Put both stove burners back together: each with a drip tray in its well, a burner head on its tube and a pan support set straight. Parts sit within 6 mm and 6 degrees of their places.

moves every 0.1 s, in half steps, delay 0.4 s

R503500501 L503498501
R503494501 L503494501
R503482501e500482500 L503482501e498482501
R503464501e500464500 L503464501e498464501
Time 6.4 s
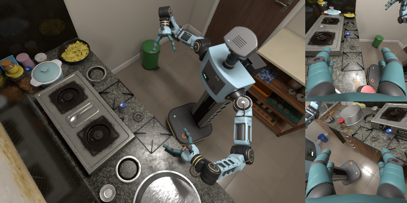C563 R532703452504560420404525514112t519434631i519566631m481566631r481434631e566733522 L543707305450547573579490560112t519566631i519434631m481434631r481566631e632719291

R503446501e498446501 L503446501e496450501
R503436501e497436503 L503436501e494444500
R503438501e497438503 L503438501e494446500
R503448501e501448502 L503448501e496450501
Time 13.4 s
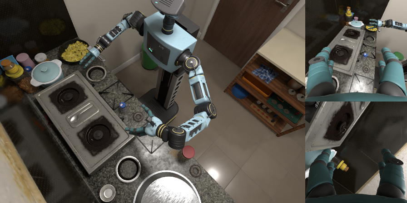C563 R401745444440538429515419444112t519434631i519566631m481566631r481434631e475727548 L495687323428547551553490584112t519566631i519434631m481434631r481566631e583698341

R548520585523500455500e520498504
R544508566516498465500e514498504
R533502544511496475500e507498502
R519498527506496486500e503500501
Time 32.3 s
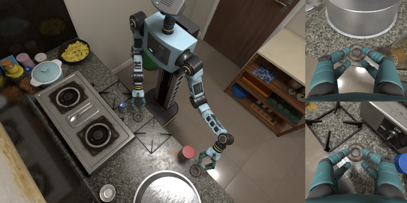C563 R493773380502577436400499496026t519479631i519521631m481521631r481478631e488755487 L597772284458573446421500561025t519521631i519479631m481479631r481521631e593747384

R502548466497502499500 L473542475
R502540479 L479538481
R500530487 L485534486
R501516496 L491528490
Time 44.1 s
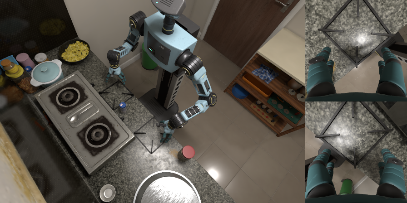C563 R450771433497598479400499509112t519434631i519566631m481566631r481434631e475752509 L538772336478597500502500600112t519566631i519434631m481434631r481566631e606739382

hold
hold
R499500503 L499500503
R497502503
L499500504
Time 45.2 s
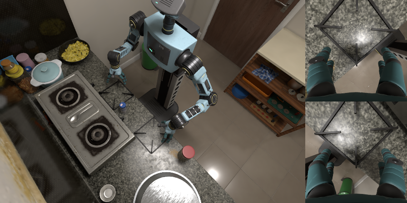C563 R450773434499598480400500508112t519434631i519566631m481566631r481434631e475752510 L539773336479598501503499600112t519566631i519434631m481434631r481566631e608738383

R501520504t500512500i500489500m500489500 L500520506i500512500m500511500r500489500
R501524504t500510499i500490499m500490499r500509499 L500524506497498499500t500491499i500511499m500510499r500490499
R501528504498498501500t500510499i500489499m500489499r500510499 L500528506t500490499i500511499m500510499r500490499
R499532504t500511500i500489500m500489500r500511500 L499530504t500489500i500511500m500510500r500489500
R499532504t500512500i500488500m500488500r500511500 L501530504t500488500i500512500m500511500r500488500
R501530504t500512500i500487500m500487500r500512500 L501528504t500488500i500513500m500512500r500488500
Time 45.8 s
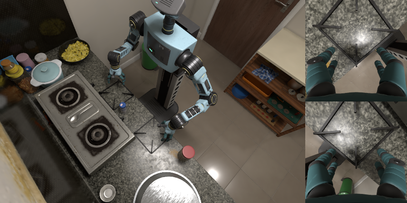C563 R450775434499598480400500508092t519447632i519555631m481555631r481445632e476752511 L539775336479598501503499600093t519554632i519445631m481445632r481555632e608738384

R501526504t500512500i500488500m500488500r500511500 L501526504t500488500i500512500m500511500r500488500
R501522502t500512500i500488500m500488500r500512500 L501524502t500488500i500512500m500512500r500488500
R501520502t500512500i500488500m500488500r500512500 L501520502t500488500i500512500m500512500r500488500
R501518502t500512500i500488500m500488500r500512500 L501516502t500488500i500512500m500512500r500488500
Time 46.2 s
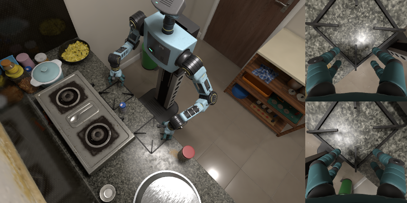C563 R450780434499598479400500507068t519459631i519544631m481543631r481456631e477752513 L539781337480598500502500600069t519542631i519457631m481456631r481544631e608739386

R501514502t500505500i500488500m500488500r500512500 L501514502t500489500i500512500m500512500r500487500
R501510502t500505500i500495500m500495500r500511500 L501510502t500494500i500505500m500511500r500494500
R501508502i500495500m500495500r500506500 L501508502t500496500i500505500m500506500r500494500
Rt500503499i500496499m500496499r500504499 Lt500497499i500503499m500503499r500497499
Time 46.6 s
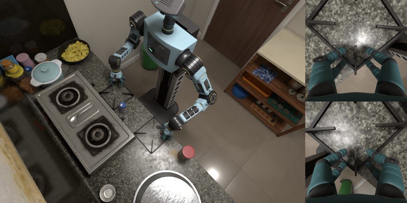C563 R450785434499598479400500507040t519474631i519530631m481530631r481469631e478752514 L539785337480598500502500600041t519528631i519471631m481469631r481530631e608740387

Rt500510497i500484495m500484495r500514495 Lt500493498i500511497m500509497r500489497
Rt500503499i500495498m500495498r500506498 Lt499500500i500502500m500502500r500498500
Rt500508498i500489496m500489496r500513496 Lt500502501
Rt500495501i500506502m500506502r500494502
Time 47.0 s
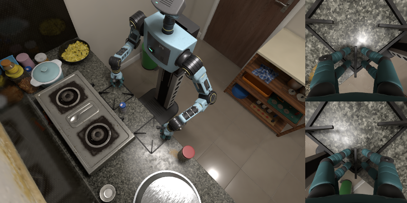C563 R450787434499598479400500507023t519482631i519521631m481520631r481481631e479752515 L539788337480598500502500600021t519518631i519480631m481481631r481520631e607740387

Rt500501502i500501503m500501503r500495502 Lt500496501i500503501m500504501r500496501
R499502504t500501502i500501503m500506503 L501502502501500502500t500494500m500505500
R499504504t500503501 Li500505500m500505500r500495500
Rt500505500i500496500 L503502501t500493500i500505500m500506500r500494500
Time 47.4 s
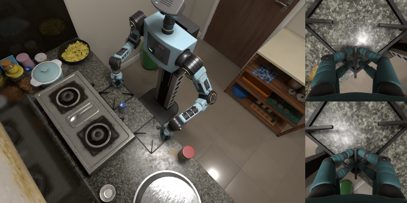C563 R450788434499598479400500507005t519489629i519510628m481510628r481490629e479752515 L539788337480598500502500600015t518516631i519485631m481484631r481516631e607740387

Rt500503500i500495500 Lt500494500i500505500m500505500r500494500
Rt499500500i500495500 Lt500494500i500505500m500501500r500494500
Rt500501500i500499500m500499500 Lt500497499i500502499m500503499r500498499
Rt500513494i500482491m500481492r500518493 Lt500486492i500520489m500521489r500481489
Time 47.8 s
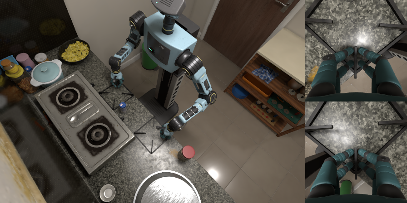C563 R450788435499598479400500507007t519489631i519512631m481515631r481484631e479752515 L539788337479598500502500600007t519511631i519488631m481488631r481512631e608740388

R503492501t500525485i500468477m500465479r500534480 L501490502t500476484i500535475m500537474r500466475
R503476501t500531478i500459464m500458467r500541468 L501474502t500469477i500543463m500544462r500459464
R501454502m500464472r500535472 L501448502
R501430502t500529480 L501424502t500471479m500542464
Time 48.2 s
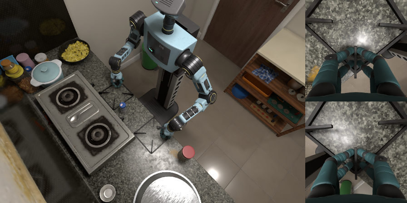C563 R450788435499598479400500507003t519490632i519509631m481515631r481484631e479751515 L539788337479598500502500600002t519508632i519489632m481489632r481508632e608740388

R504412507m500465473r500534474 L502400508r500461466
R510394518498500501500e464496486 L507386517e514476472
R498390521e434484496 L496382527e525454452
R473392521e394464505 L472386530501500502500e524432423
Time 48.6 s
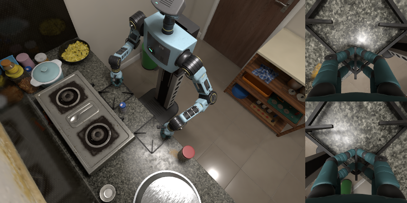C563 R450781435499598480400500507000t519493630i519508630m481508628r481492628e478752514 L539781337479598500502500600000t519506630i519491631m481491631r481506630e608739386

R441404513498500501500e372444507 L438400528501500504500e510410394
R416418502e370432506 L408420521e482406378
R398434491496500499500e382422506 L389442513e448426384
R392446484e396418508 L383460502e413468406
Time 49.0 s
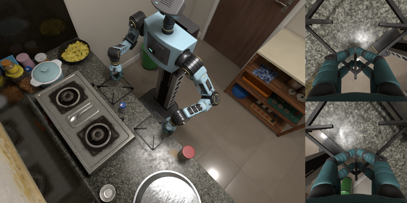C563 R450763437498598479400499507000t519493630i519508630m481508628r481492628e467749512 L538761340479598500502501600000t519506630i519491631m481491631r481506630e611732378

R389454481e410414508 L379474495502498506500
R386462480e423414504 L376482494
R385470476e436420495 L371488491
R382478473494502502500e453442477 L370494489
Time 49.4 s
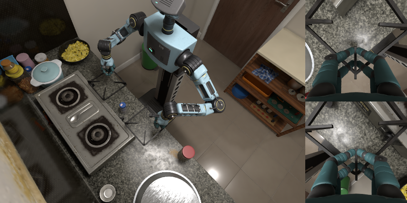C563 R433751436498598479400500507000t519493630i519508630m481508628r481492628e445736512 L520750342480598500502500600000t519506630i519491631m481491631r481506630e603719357

R383484470e466466460 L370500487
R385492468i500459463e475478447 L371504485498502507500
R388500465494500502500 L374508482
R389508462 L377510476
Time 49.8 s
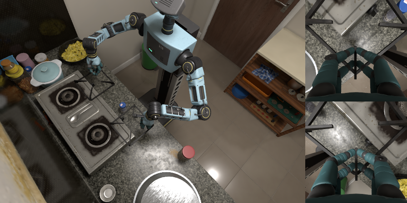C563 R413746431499598479400500507000t519493630i519508630m481508628r481492628e433723511 L498749340479598501501499600000t519506630i519491631m481491631r481506630e580724351

R395518460 L380514473
R403526460 L386516472
R417534464497500503500 L398518470
R435536468 L414516469498500507500
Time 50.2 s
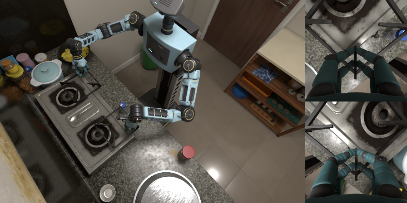C563 R394746426499597477400501507000t519493630i519508630m481508628r481492628e429720503 L478750337478597501502499600000t519506630i519491631m481491631r481506630e563725351

R456536474 L435514473
R473530481 L455510477
R487520487 L474504483
Lt500472480i500542462m500542463
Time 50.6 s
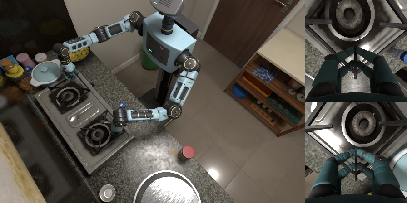C563 R375752418500597476400501507000t519493630i519508630m481508628r481492628e427714487 L456755331477597502502499600000t519506630i519491631m481491631r481506630e540719354

L499498498
hold
hold
hold
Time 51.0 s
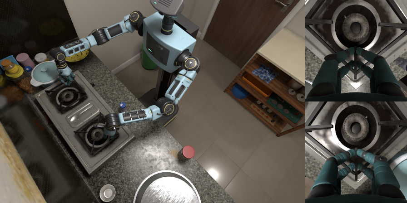C563 R371756415499597476400500507000t519493630i519508630m481508628r481492628e427713482 L449757327476597501502499600000t519506630i519491631m481491631r481506630e533715356

L503496501
hold
R506496500
hold
hold
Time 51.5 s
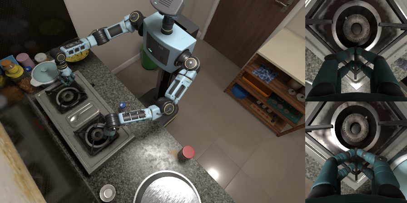C563 R371757415498597476400500507000t519493630i519508630m481508628r481492628e427713482 L449757327476597501502500600000t519506630i519491631m481491631r481506630e533716356

hold
R506500500494502502500 L507498502500500506500
R508506499490504503500t500528481i500459462m500466474r500533475 L509502501499500511500
R510514499486506502500 L511508503499502515500
R510518499486506502500 L513510502499502517500
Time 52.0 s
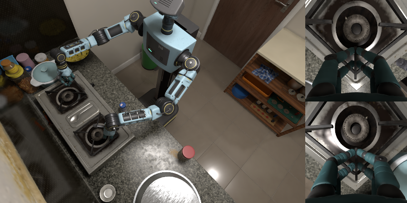C563 R371757415498597476400500507000t519493630i519508630m481508628r481492628e427713482 L449757327475597501502500600000t519506630i519491631m481491631r481506630e533716356

R508524499 L513514502498504520500
R506526500494502502500 L513516502500502519500
R504522501496500501500 L511522503499502515500
R503518501 L507526502
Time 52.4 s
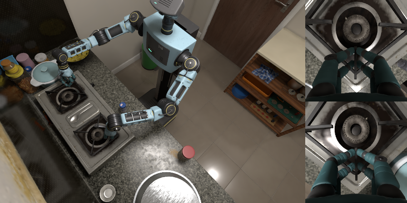C563 R372759414496596471400499510000t519493630i519508630m481508628r481492628e428716484 L450758327470595500503500600000t519506630i519491631m481491631r481506630e536718355

L505524503
R503504503 L503518503
hold
Lt500472481m500542464r500462468
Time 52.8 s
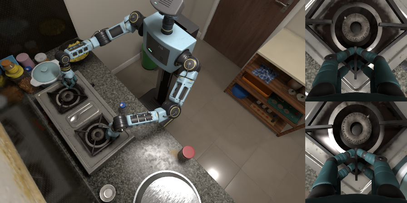C563 R372764414495595469401499511000t519493630i519508630m481508628r481492628e429719486 L451762327461592500504502600000t519506630i519491631m481491631r481506630e544724355

hold
hold
Ri500459461
hold
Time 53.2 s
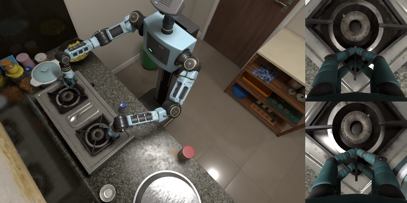C563 R372764414495595469401499511000t519493630i519508630m481508628r481492628e429719485 L451764327462592500504502600000t519506630i519491631m481491630r481506629e543724356

L504502501
L505498503
L504498505501496504500
L505500509501494504500i500543461r500462469
L505506509
L502510508
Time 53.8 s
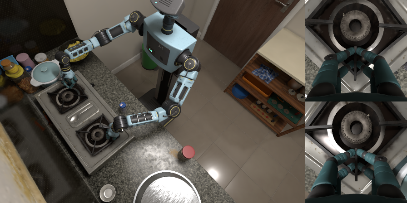C563 R372764414495595469401499511000t519493630i519508630m481508628r481493628e429719485 L451764327462593500504502600000t519506630i519491631m481491630r481506629e543724356

L502512506
hold
hold
Lr500463470
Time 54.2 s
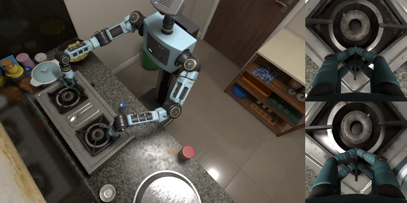C563 R372764414495595470401499511000t519493630i519508630m481508628r481493628e429719485 L452764328462592499502502600000t519506631i519491631m481491630r481506629e544725356

Ri500459460m499466475r499533476
L503506503
L501500502502498506500
L501496502
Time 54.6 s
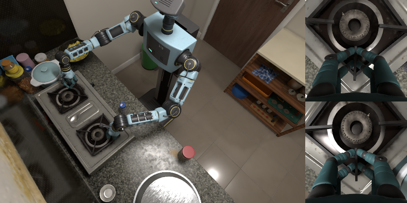C563 R372764414495595469401499511000t519493630i519508630m481508628r481493628e429719485 L452764328462593499502502600000t519506631i519491631m481491630r481505629e543725356

L498502501
L496508501
L496510501501498504500
hold
R502502499 Li500543460r500463471
hold
